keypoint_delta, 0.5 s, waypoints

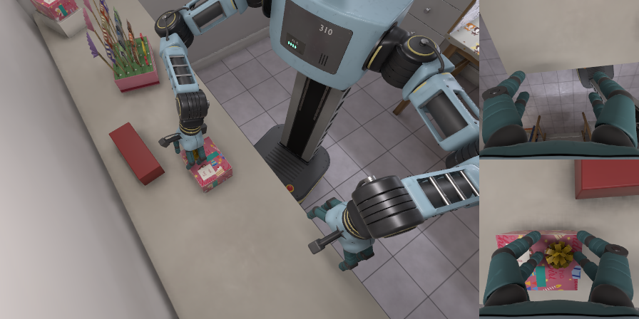R -178 743 371, -22 96 -16, -57 1 82, 52, tips 19 -34 131, 19 34 131, -19 31 131, -19 -34 131. L 187 567 93, -1 100 0, -45 0 89, 100, tips 19 58 131, 19 -58 131, -19 -58 131, -19 58 131. Base. Camera 1680, -2 90 43, 100 2 0

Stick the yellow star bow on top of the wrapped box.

R500474500508500487489500514t500487500i500514500m500522500r500487500 L499500500499500504503500496t500500500i500499500m500500500r500500500
